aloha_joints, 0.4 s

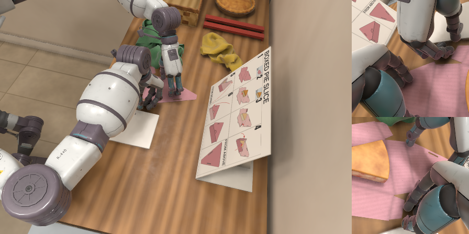R joints 126 32 -85 104 -103 83 -148, 723 -11 25, -20 -28 -94, 75 57 -33, 10, tips 21 43 154, 30 73 154, 6 73 154. L joints 131 44 -96 92 108 -53 -23, 812 99 21, -1 -1 -100, -41 91 0, 71, tips 21 -12 153, 30 -104 155, 6 -103 154. Torso joints 285. Camera 756 -633 857, 9 56 -82, 99 0 10
[2.286, 0.769, -1.677, 1.611, 1.877, -0.917, -0.393, 0.60, 0.021, -0.012, 0.153, 0.030, -0.104, 0.155, 0.006, -0.103, 0.154, 2.197, 0.567, -1.484, 1.814, -1.796, 1.441, -2.584, 0.08, 0.021, 0.043, 0.154, 0.030, 0.073, 0.154, 0.006, 0.073, 0.154, 0.285]

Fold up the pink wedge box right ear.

[2.275, 0.769, -1.680, 1.609, 1.877, -0.912, -0.402, 0.62, 0.022, -0.012, 0.154, 0.030, -0.104, 0.155, 0.005, -0.106, 0.155, 2.207, 0.560, -1.477, 1.820, -1.786, 1.455, -2.574, 0.09, 0.021, 0.043, 0.154, 0.031, 0.074, 0.155, 0.006, 0.073, 0.154, 0.285]
